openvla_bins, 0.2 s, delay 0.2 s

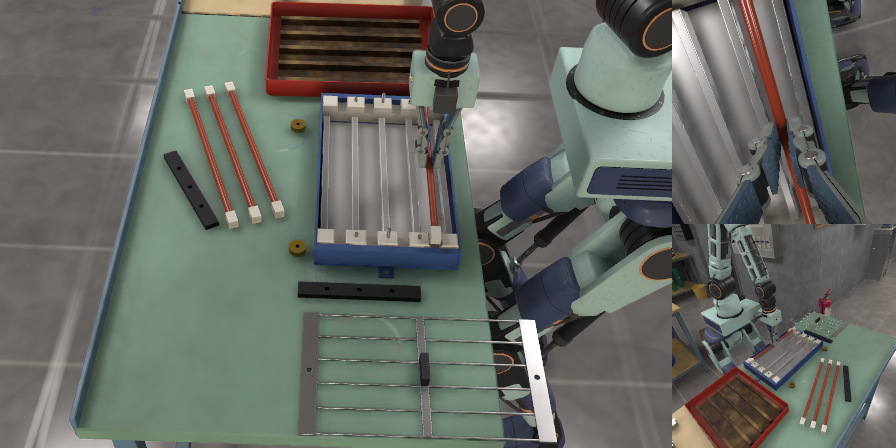R 152 -112 1277, -4 66 75, 100 4 2, 10. Base. Camera 941, 4 -66 -75

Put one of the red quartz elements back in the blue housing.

128 130 130 128 128 128 0 128 128 128
